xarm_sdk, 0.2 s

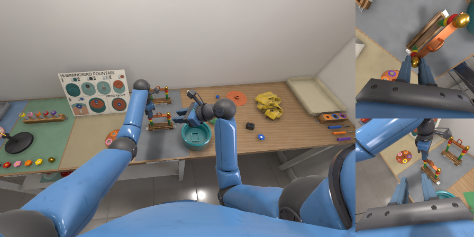R 477 -48 350, 39 66 -64, 86 -50 0, 33. L 642 108 161, 0 0 -100, -83 -55 0, 21. Base. Camera 101 -8 891, 56 -6 -83, -11 -99 0
right.set_servo_cartesian([477.2, -48.3, 349.8, 179.9, -50.3, 59.8])
right.set_gripper_position(296)
left.set_servo_cartesian([642.5, 108.3, 161.2, 179.8, -0.1, -56.4])
left.set_gripper_position(188)
base.move(0.0, 0.0, 0.0)

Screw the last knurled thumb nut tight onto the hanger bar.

right.set_servo_cartesian([477.5, -48.3, 349.6, 179.9, -50.2, 59.8])
left.set_servo_cartesian([642.7, 108.2, 160.2, 179.8, -0.1, -73.2])
left.set_gripper_position(3)
base.move(-0.1, 0.1, 0.0)
